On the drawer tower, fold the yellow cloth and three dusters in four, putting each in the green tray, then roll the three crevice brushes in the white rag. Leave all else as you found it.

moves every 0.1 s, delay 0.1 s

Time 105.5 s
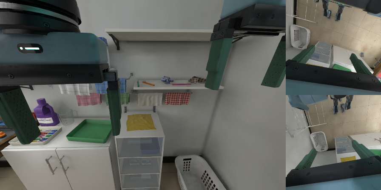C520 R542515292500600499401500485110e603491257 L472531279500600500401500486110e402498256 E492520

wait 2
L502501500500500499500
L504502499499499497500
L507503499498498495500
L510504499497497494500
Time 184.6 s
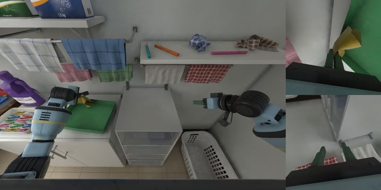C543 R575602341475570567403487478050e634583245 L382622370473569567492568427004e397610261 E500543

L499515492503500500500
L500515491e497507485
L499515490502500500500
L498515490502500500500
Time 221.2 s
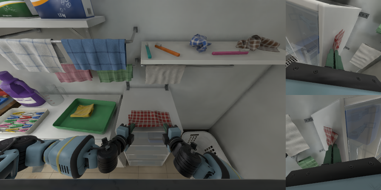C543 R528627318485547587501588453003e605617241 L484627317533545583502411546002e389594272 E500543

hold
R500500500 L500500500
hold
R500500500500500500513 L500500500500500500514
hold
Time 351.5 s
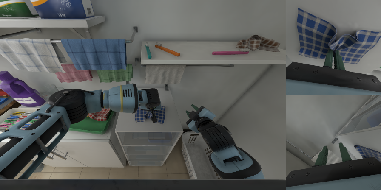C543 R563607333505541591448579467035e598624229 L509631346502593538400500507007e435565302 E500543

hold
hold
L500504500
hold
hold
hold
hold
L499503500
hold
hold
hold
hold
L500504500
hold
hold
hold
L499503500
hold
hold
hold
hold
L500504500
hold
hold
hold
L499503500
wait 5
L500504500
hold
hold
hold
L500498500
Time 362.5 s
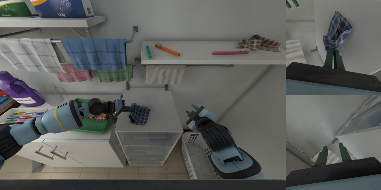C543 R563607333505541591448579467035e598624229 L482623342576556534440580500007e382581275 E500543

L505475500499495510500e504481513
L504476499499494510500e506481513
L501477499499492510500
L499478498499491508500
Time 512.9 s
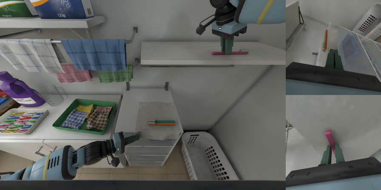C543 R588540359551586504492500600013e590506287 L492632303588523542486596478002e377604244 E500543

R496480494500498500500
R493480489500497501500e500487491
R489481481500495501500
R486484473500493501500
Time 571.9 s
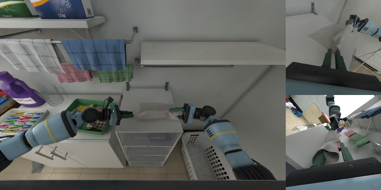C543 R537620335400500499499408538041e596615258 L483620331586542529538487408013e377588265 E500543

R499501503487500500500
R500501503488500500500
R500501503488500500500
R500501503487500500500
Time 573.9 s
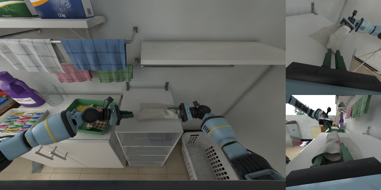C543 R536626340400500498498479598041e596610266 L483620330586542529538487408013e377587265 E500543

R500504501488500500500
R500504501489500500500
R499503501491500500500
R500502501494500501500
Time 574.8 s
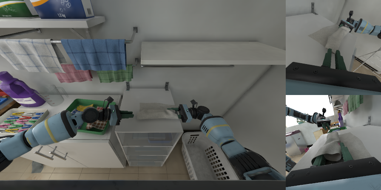C543 R536628341400500498498500600041e595610267 L483620330586542529538487408013e377588265 E500543

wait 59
R500500500500500500510
R500500500500500500507
hold
hold
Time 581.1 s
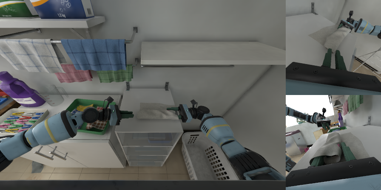C543 R536628341400500498498500600048e595610267 L483620330586542529538487408013e377588265 E500543

R500501501
hold
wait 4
R501500500
R504500500
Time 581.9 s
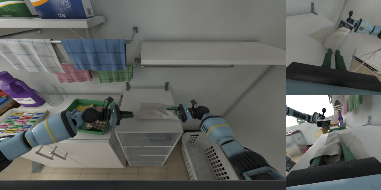C543 R536628341400500498498500600048e595610267 L483620330586542529538487408013e377588265 E500543

R506500500
R507500500
R507500500
R507500500
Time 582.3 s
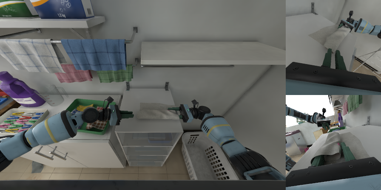C543 R538628341400500498498500600048e595609267 L483620330586542529538487408013e377588265 E500543

R507500500
R507500500
R506500500
hold
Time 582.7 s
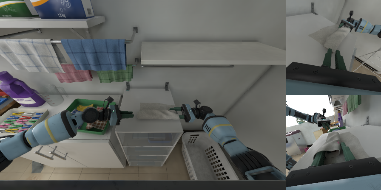C543 R541628341400500498498500600048e596609268 L483620330586542529538487408013e377588265 E500543

R501500500
hold
hold
R502500501
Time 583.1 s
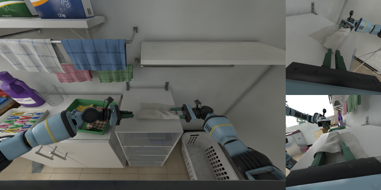C543 R542628341400500498498500600048e597608268 L483620330586542529538487408013e377588265 E500543

R504501501
R505501502500501500500
R507501502
R508500502
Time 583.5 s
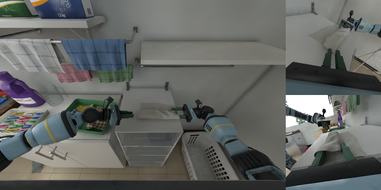C543 R544628342400500499499500600048e597608268 L483620330586542529538487408013e377588265 E500543

R509500502
R509500502
R509500501
R509500501
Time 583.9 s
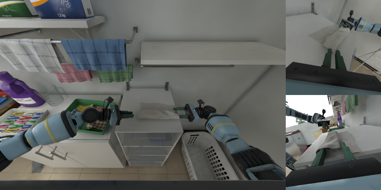C543 R548628343400500499499500600048e597607269 L483620330586542529538487408013e377588265 E500543

R509501500
R509500500
R509500500
R509500500
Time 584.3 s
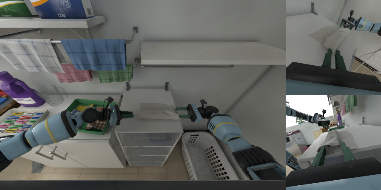C543 R552629343400500499499500600048e598606270 L483620330586542529538487408013e377588265 E500543

R509500500
R509500500
R509500500
R509500500
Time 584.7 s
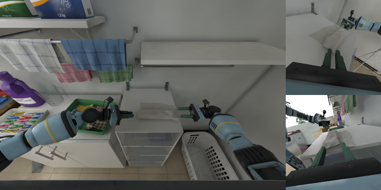C543 R555629343400500499499500600048e599604271 L483620330586542529538487408013e377588265 E500543

R508500500
R506500500
R505500500
hold
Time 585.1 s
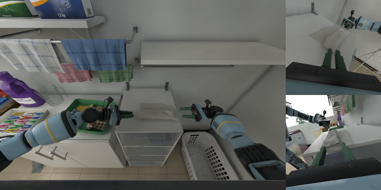C543 R559629343400500499499500600048e599603272 L483620330586542529538487408013e377588265 E500543

hold
hold
R500499500503500499500
R500499500507500499503
R500498500511500500500
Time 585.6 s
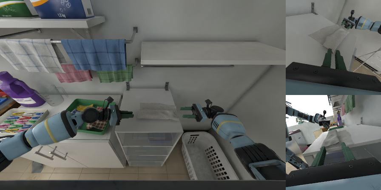C543 R559628343400500499499498600048e599603272 L483620330586542529538487408013e377588265 E500543

R500497500513500500500
R500496500515500500500
R500496500517500500500
R500496500517500500500
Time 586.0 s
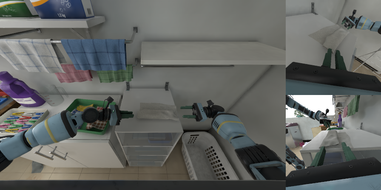C543 R559627343400500499499480598051e600603271 L483620330586542529538487408013e377588265 E500543

R500496500517500500504e503499499
R500496500517500500500
R500496500517500500500
R500497499517500500500
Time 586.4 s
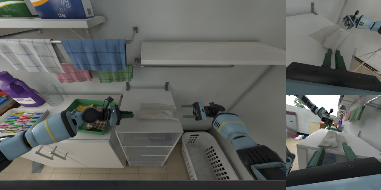C543 R559625343400500499499455589055e601603271 L483620331586542529538487408013e377588265 E500543

R500497499517500500500
R500496500517500500500
R499496500516500500504
R499496500516500500500
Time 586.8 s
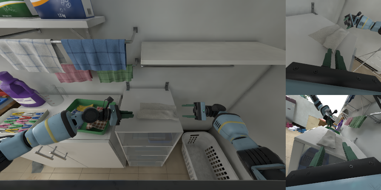C543 R559624343400500499499434575055e601604270 L483620330586542529538487408013e377588265 E500543

R500496500517500500500
R500496499517500500500
R500496499517500500500
R500496500517500500500
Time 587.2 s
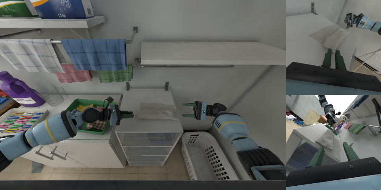C543 R559622342400500499499417556059e601605269 L483620330586542529538487408013e377588265 E500543

R499496500517500500504
R499496499517500500500
R499495499517500500500
R499495500516500500500
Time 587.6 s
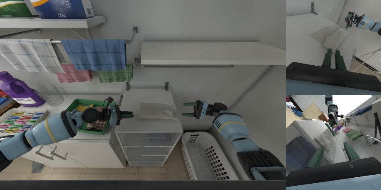C543 R559621342400500499500406533063e600606268 L483620330586542529538487408013e377588265 E500543

R499496500517500500500
R499496500517500500500
R499496499517500500504e502499499
R499497499517500500500e502499499
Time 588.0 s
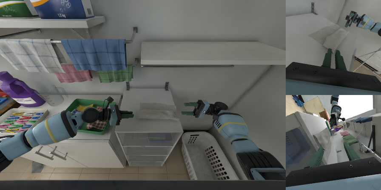C543 R558619342400500499500400509063e600606268 L483620330586542529538487408013e377588265 E500543

R499497499517500499500
R498498500516500500500
R498498500517500500500
R498499500517500500500
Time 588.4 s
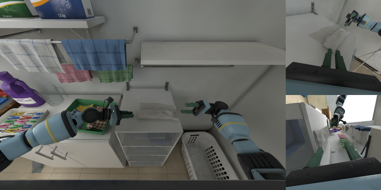C543 R558617342400500499500401483067e600607267 L483620331586542529538487408013e377588265 E500543

R498499499517500500503
R497499499517500500500
R497499500517500500500
R496500500516500500500
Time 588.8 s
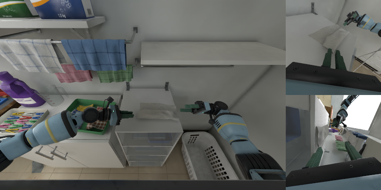C543 R557617342400500499500409458070e599608267 L483620331586542529538487408013e377588265 E500543

R495500500516500500500
R494500500517500501500
R493500500517500501500
R491501500517500500500
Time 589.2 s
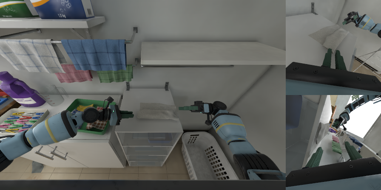C543 R555617342400499499501422437070e597609267 L483620331586542529538487408013e377588265 E500543

R491500500517500500500
R490500500517500500500
R490500500517501500500
R489500500517501501500
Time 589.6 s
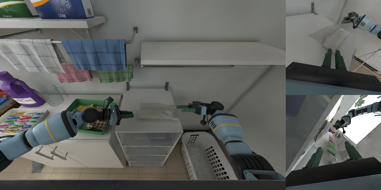C543 R551617342400499499501441420070e595610267 L483620331586542529538487408013e377588265 E500543

R489500500517500501500
R489500500516500500500
R488500500516500500500
R487503499517500501500
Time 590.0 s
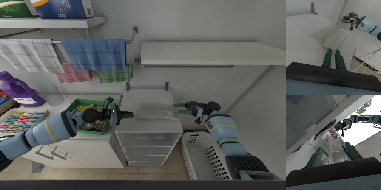C543 R546617342400498499502463407070e592612266 L483620331586542529538487408013e377588265 E500543

R485506500517500501500
R485509500516501501500
R485509500514501501500
R487509500511500500500
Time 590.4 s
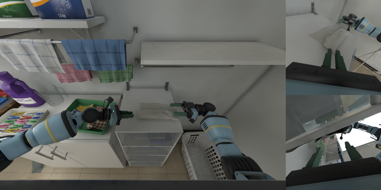C543 R540619342400497499502487401070e587614266 L483620331586542529538487408013e377588265 E500543

R490506500509500500500
R495503500e500501500
hold
hold
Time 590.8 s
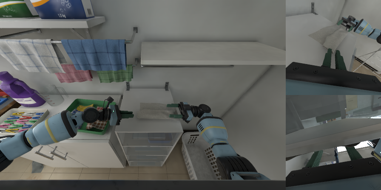C543 R536622341400496499501500400070e585615266 L483620331586542529538487408013e377588265 E500543

hold
hold
R500502500
R500503500
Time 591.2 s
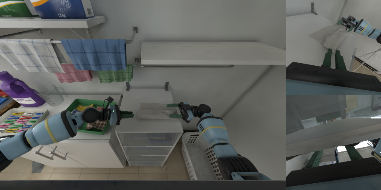C543 R536622341400496499501500400070e585615266 L483620331586542529538487408013e377588265 E500543

R500504500
R500505500
R499506500
R499506500
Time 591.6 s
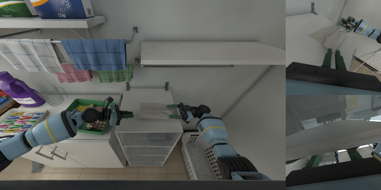C543 R536624341400496499501500400070e585615266 L483620331586542529538487408013e377588265 E500543

R500506500
R501506500
R500506500
R500505500
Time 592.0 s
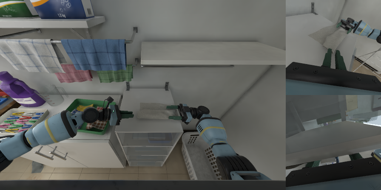C543 R536626341400496499501500400070e584615266 L483620330586542529538487408013e377588265 E500543

R500504500
R500500500
hold
hold
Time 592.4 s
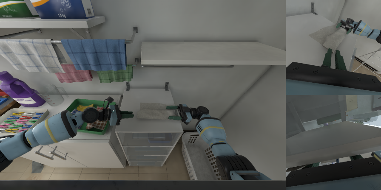C543 R536627341400496499501499400070e584615267 L483620331586542529538487408013e377588265 E500543

hold
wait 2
R500501500500500499494
R500501499500500499488
R500501498499500500500
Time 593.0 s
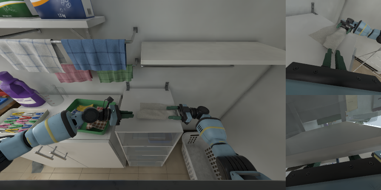C543 R536627341400497499501499400059e584615267 L483620330586542529538487408013e377588265 E500543

R501500498499500500494
R501500498499500500500
R500500499499500500490
R500500499499500500490
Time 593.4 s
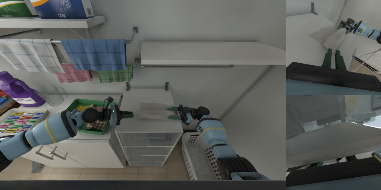C543 R536627340400497499501498400045e585616266 L483620330586542529538487408013e377588265 E500543

R500500498499500500503
hold
hold
hold
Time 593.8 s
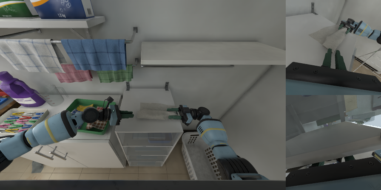C543 R536627340400497499501497400046e585616265 L483620331586542529538487408013e377588265 E500543

R500500500500500500491
hold
R500500500500500500497
hold
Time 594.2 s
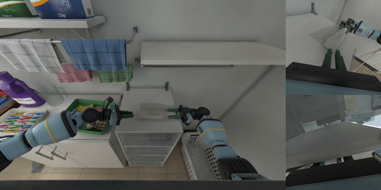C543 R536627340400497499501497400041e585616265 L483620331586542529538487408013e377588265 E500543

R500500500500500500490
R500500500500500500490
R500501500500500500490
hold
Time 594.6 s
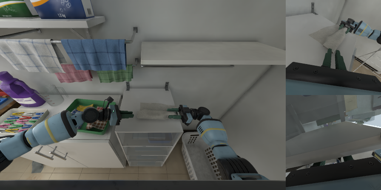C543 R536627340400497499501497400041e585616265 L483620331586542529538487408013e377588265 E500543

hold
hold
hold
hold
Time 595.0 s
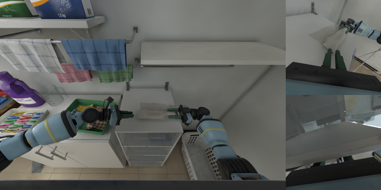C543 R536627340400497499501497400041e585616265 L483620331586542529538487408013e377588265 E500543

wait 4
R500499500498500500500
R500498501495500500500
R500496501492500500500
R500495501490500500500
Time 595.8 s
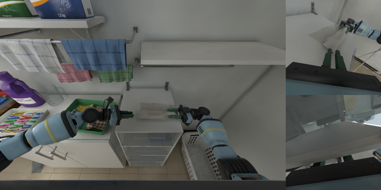C543 R536627340400497499501493400041e585616265 L483620330586542529538487408013e377588265 E500543

R500495500489499500500
R500494500488499500500
R500494501487499500500
R500496501487500500500
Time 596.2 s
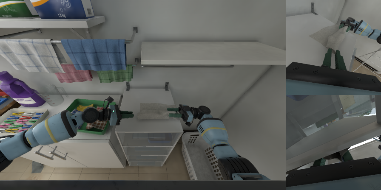C543 R536625340400497499502477403041e586616265 L483620330586542529538487408013e377588265 E500543

R500496501487500500500
R500496501488500500500
R500496502488499500500
R500496501487499500500
